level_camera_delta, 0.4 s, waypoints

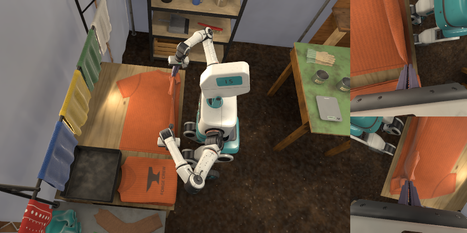R 64 1328 1010, -17 99 -2, -97 -17 -15, 4. L 60 1440 487, 17 99 -2, 98 -17 -8, 3. Base. Camera 2304, 5 89 45, 100 -6 0

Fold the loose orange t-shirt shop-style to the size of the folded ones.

R547488493502510482502 L507499499500500499499 B500500500
